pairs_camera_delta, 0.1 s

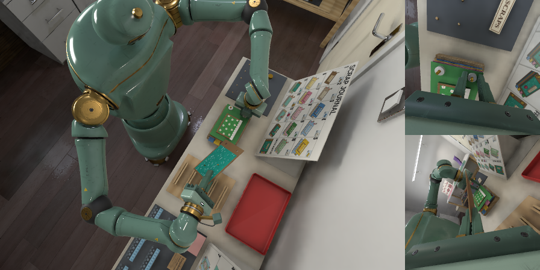R 26 133 730, 42 -72 55, 50 69 53, 2. L 185 -88 931, 0 30 95, 87 47 -15, 24. Base. Camera 920, 0 -31 -95

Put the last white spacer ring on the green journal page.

R: position x=-1 y=-6 z=+1 rotation rx=+1.7 ry=-1.5 rz=+2.1 grip=-2 | L: position x=+0 y=-4 z=-12 | base forward=+0 left=+0 turn_left=+0.0
